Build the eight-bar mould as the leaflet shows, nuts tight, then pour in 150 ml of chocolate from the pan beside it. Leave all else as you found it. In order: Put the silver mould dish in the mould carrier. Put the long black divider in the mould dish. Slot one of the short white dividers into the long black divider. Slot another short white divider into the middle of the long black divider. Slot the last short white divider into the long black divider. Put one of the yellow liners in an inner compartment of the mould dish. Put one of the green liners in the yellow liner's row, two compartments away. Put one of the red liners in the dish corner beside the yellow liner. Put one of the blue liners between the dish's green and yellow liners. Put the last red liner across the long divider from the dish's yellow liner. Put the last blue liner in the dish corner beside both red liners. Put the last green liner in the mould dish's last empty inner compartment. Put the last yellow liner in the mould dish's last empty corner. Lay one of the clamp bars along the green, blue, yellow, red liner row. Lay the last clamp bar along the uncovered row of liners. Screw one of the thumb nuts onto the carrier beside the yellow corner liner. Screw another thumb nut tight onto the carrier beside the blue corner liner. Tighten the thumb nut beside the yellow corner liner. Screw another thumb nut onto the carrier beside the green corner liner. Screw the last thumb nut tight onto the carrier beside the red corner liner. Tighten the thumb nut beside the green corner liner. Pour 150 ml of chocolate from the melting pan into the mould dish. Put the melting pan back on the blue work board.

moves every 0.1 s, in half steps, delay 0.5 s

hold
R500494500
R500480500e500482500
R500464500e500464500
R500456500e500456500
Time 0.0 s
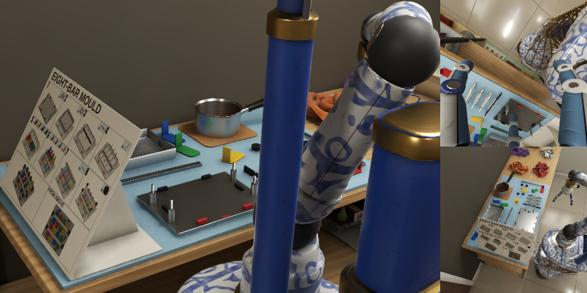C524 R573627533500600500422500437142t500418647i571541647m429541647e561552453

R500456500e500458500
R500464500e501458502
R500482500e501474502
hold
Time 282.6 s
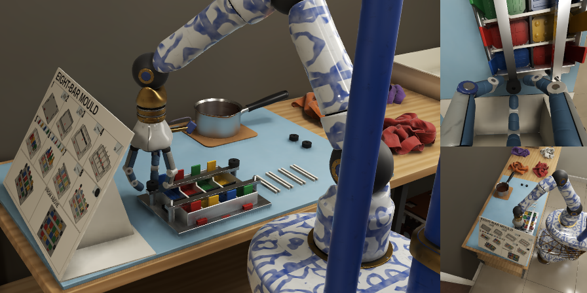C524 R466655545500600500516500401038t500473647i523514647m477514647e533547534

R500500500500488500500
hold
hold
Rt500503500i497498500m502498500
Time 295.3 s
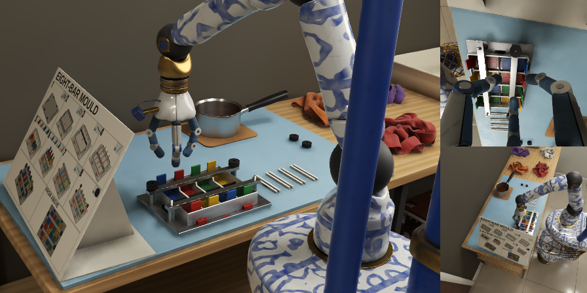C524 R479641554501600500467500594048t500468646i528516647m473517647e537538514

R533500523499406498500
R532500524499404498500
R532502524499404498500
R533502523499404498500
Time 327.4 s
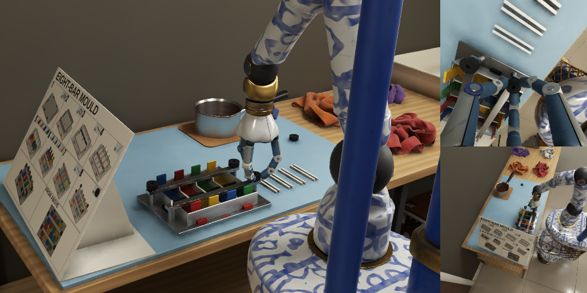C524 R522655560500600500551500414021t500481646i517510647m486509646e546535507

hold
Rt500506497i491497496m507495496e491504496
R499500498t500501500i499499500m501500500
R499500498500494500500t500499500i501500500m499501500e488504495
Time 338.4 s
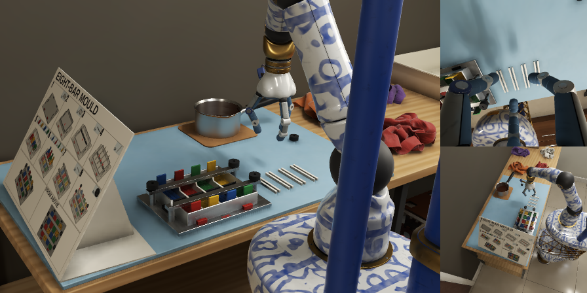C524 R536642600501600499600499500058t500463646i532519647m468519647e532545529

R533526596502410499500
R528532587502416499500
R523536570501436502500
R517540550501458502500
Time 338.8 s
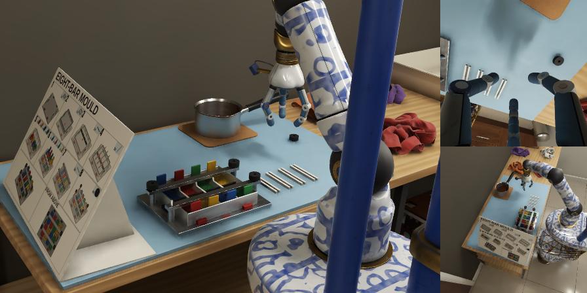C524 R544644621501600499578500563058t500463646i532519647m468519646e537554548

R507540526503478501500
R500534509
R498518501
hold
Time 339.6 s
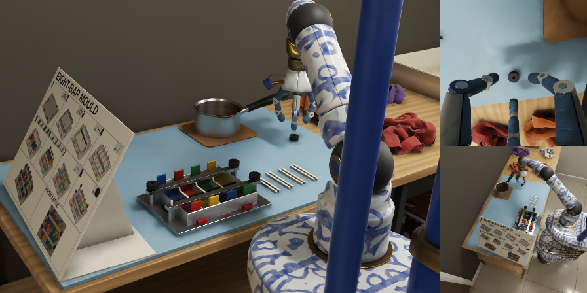C524 R553657646500600500510500599058t500463646i532519647m468519646e546572568

hold
R503516501t500505500i496497500m504497500
R504530500
R505534502t500505500i496497500
R504532500t500505500i496498500m504498500e493516508
R503528501t500505500i496498500m504498500
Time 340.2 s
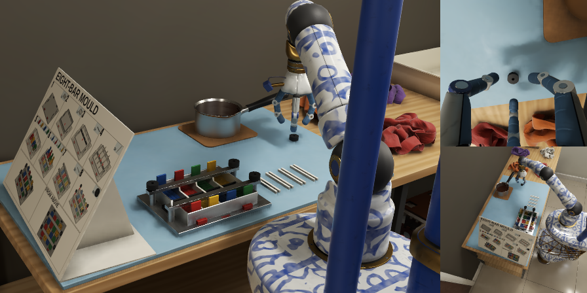C524 R553657646500600500510500599058t500463646i532519647m468519646e546572568

R500520500t500505500i496498500m504498500
R502512499t500505500i496498500m504498500
R500508500t500505500i496498500m504498500
R500504500t500505500i496498500m504498500
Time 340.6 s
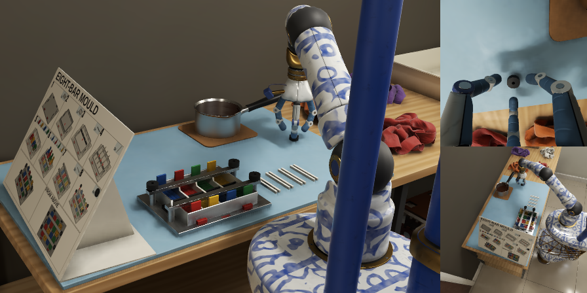C524 R554664646500600500510500599047t500469646i528516647m472516646e546575569

Rt500505500i496498500m504498500
Rt500505500i496497500m504498500
Rt500505500i496497500m504498500
Rt500505500i496497500m504497500
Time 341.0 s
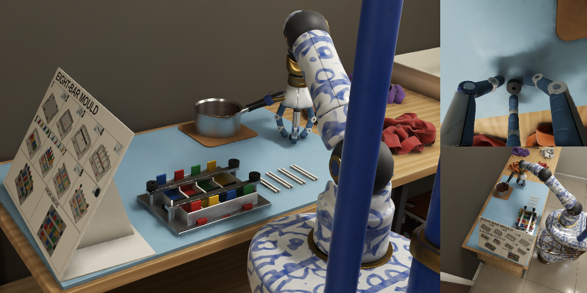C524 R554668646500600500510500599036t500475646i523513647m477513646e546576570

Rt500505500i495498500m504497500
Rt500502499i497499499m502498499
R500496500t500505497i492496496m508496496
R499482498t500509495i487492493m513493493
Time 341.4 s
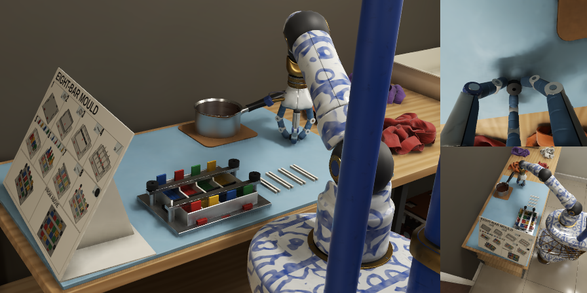C524 R554668646500600500510500599025t500481646i519510647m481511647e546576570

R496464493500496500500t500510495i486492493m514493493
R486458478500480500500
R474460462499462498500i487492493
R461462439499438498500
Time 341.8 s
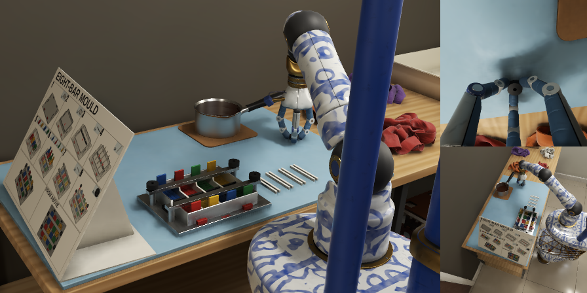C524 R554668646500600500510500599022t500483647i517510647m482510647e546576570

R450464423497418499500
R446468416497408499500
R443474415497406499500
R442478413497404499500
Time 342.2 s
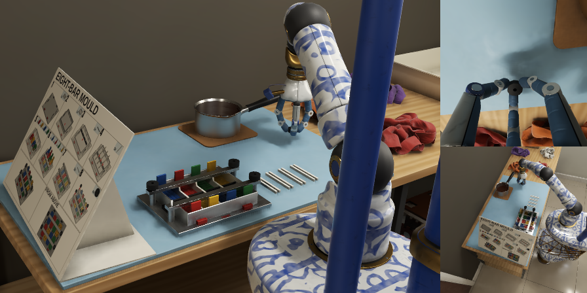C524 R551660641501600501495499600020t500484646i517509647m483509646e544568565

R443480410497404499500
R441482411497406499500
R441482411497406499500
R441484411497406499500
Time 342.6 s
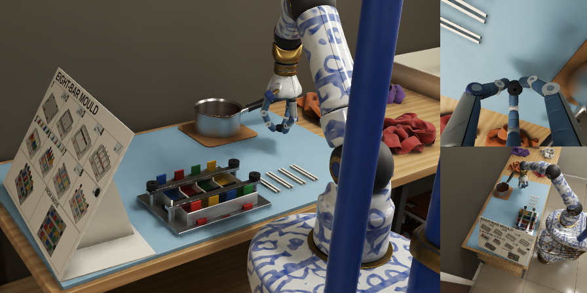C524 R539653624501600501435500576020t500484646i517509647m484510646e544553550

R441486411496406497500
R441488411497404499500
R443488410497406499500
R443488410497406499500
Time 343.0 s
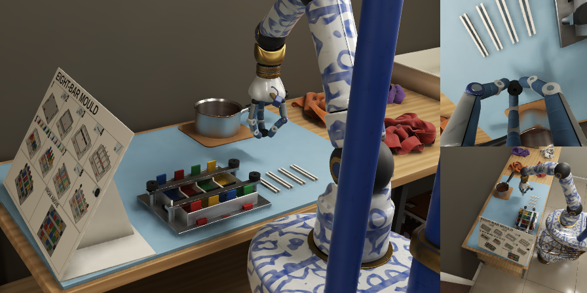C524 R527649604500600501401500514020t500484646i517509647m484510646e547544537

R441490411497406499500
R441492411497406499500
R441492411497406499500
R441494411498408501500
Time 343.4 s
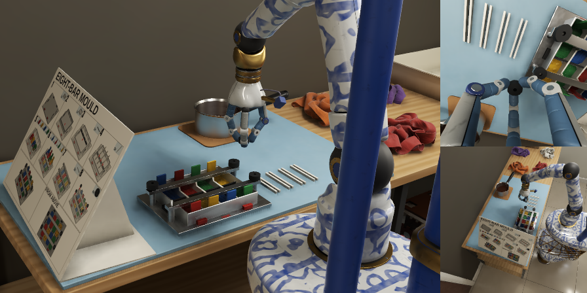C524 R514646585501600501417501445020t500484646i517509647m484510646e549538526

R442496413498408501500
R441498411497406499500
R441500411497406499500
R441506411498406501500
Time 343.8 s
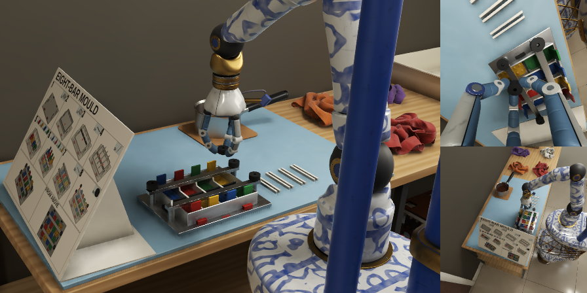C524 R501644565501600500474501403020t500484646i517509647m484510646e550536518

R446510416498412501500
R455518431498430501500
R464524449498452501500
R479530471498474501500
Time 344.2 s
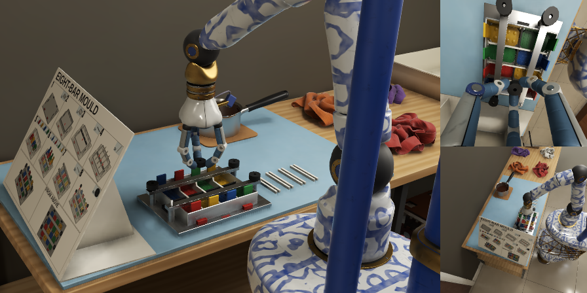C524 R488644546501600500544500410020t500484646i517509647m484510646e548536514

R493530488
R498518497
hold
hold
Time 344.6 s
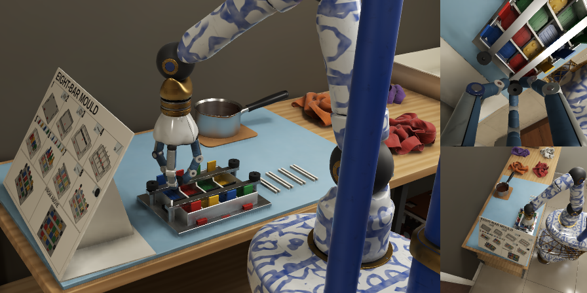C524 R478647530501600500584499446020t500484646i517509647m484510646e542537516

hold
hold
R502502508i486492492e497498495
R504504511
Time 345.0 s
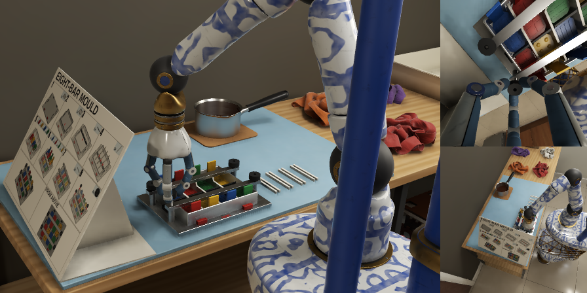C524 R477652529501600500586499449020t500484646i517509647m484510646e540538517

R503504505
R502506499
R500506496
R500506496
R500504500
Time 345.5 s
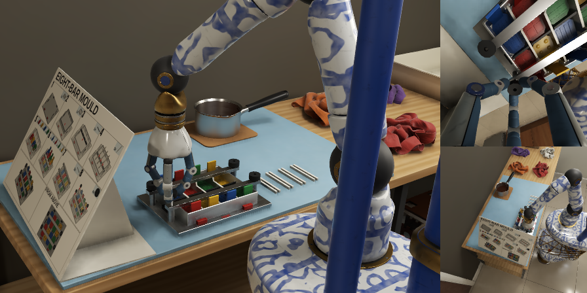C524 R477652530500600500586499449020t500484646i517509646m484510646e539538517

R497504504500504500500
R497502502500528500500
R497502499500544500500
R497502499500508500500
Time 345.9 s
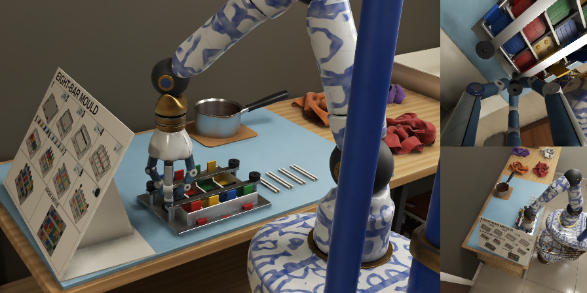C524 R477653530500600500586500449020t500484646i517509646m484509646e539538517

R498500497501470502500
R501500497501494502500
R503500498500530500500
R503500498500506500500
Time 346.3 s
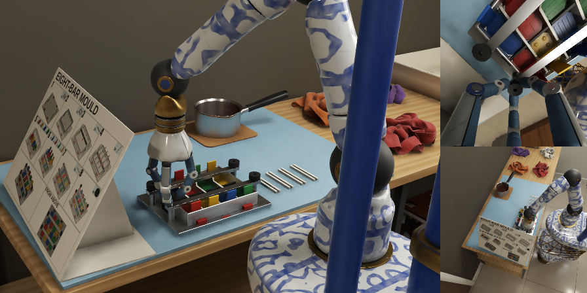C524 R477654530501600500575499434020t500484646i517509646m484510646e538539517

R503500498500470500500
R504500503500494500500
R505500504500528500500
R502500503500506500500
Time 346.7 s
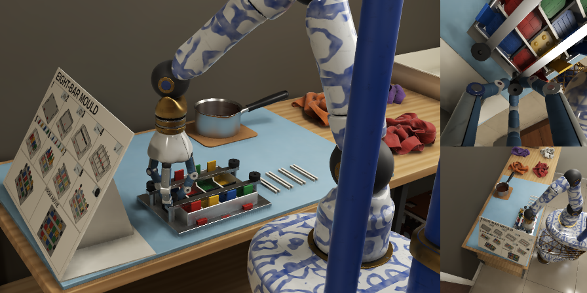C524 R477654529500600500575500434020t500484646i517509646m484510646e538538517

R500500504500472500500
R500500504500494500500
R498500505500528500500
R497500504500506500500
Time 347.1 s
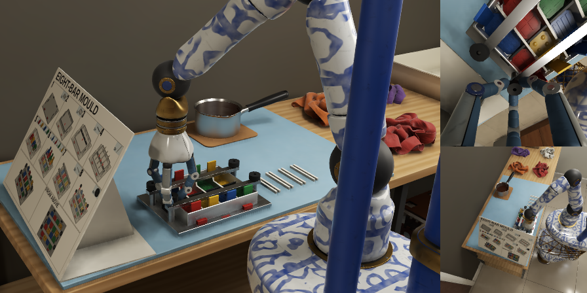C524 R478654529500600500576500435020t500483646i517509646m484509646e539538517

R497500502502466499500
R498500501502466499500
R500502500
R501504502
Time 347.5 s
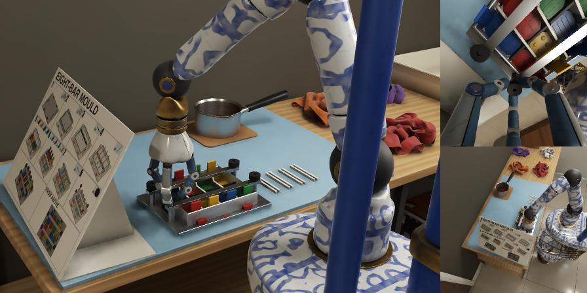C524 R477654530500600500576500435020t500484646i516509646m483509646e539539517

R501504502
Ri487492493m514495493
hold
hold
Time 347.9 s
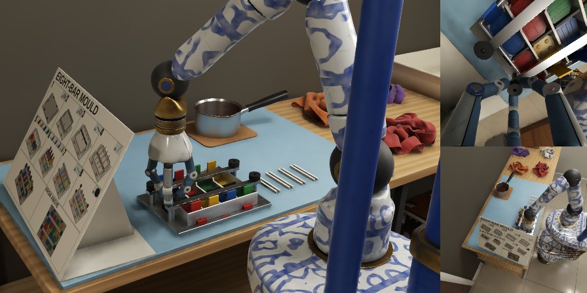C524 R477654530500600500586500448020t500484646i516509646m483509646e538539518

R501502502500506500500
R501506502500514500500
R501506502500526500500
R501506502500542500500
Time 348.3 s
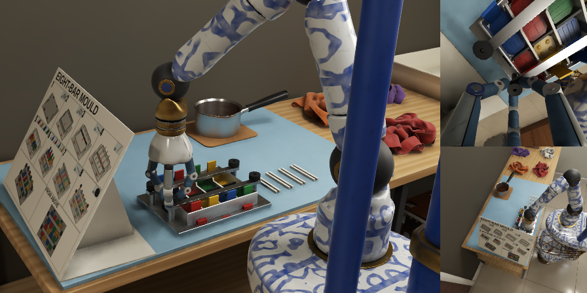C524 R477655530500600500586500448020t500484646i516509646m483510646e538539518

R502506503500564500500m512493494
R504506503500584500500
R504506503500602500500
R504506503500614500500i486495493m511491494
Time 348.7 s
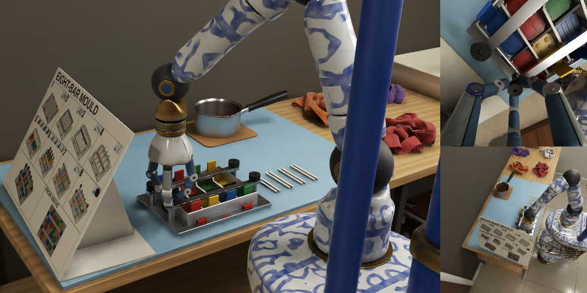C524 R477655529500600500580500439020t500484646i517508646m484511646e538539518

R505506502500618500500
R505504502500618500500
R504504500501618502500
R503506498501618502500
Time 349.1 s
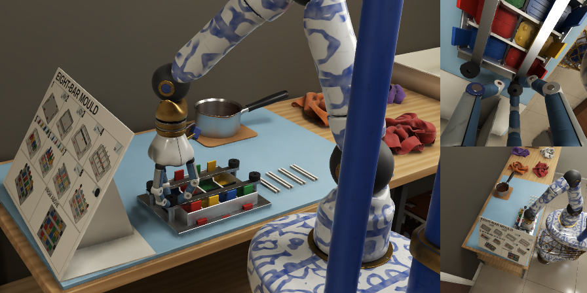C524 R478655530500600500532500405020t500484646i517508646m484511645e537539516

R503504498498618501500
R503504498498618501500e492500482
R503504496500620500500
R503504496500620500500
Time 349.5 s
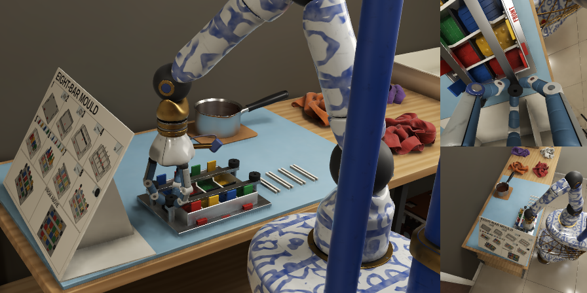C524 R478656530500600500446501416020t500484645i517509645m484511645e537538513

R501504497500618500500
R500504496500618500500
R500504496498616501500
R498504497498616501500i485494494
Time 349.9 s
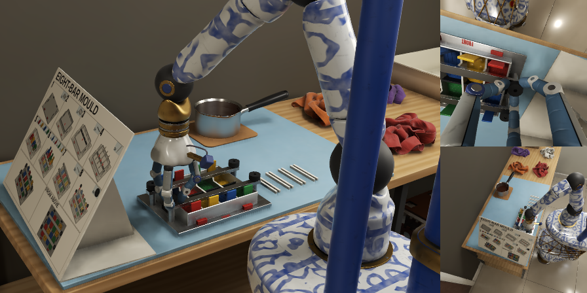C524 R479656529500600500401500489020t500484645i517509645m484511645e536538509

R499504498500618500500
R499504498500618500500
R497504499500618500500
R497504499500618500500
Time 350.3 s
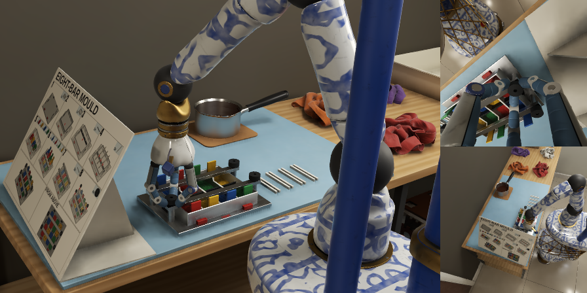C524 R478656529500600500428500570020t500484645i517509645m484511645e535538506

R498504501500618500500
R498504501500618500500e487506477
R498504501500618500500
R498504501501616502500
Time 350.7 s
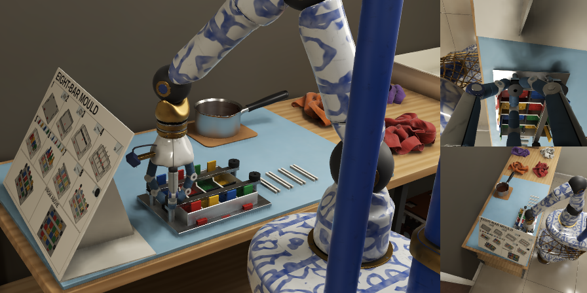C524 R478656528501600500509500600020t500484645i517509646m484510645e533538503

R499500503501602502500
R501496502500582500500
R500494500500560500500
R500492500500540500500
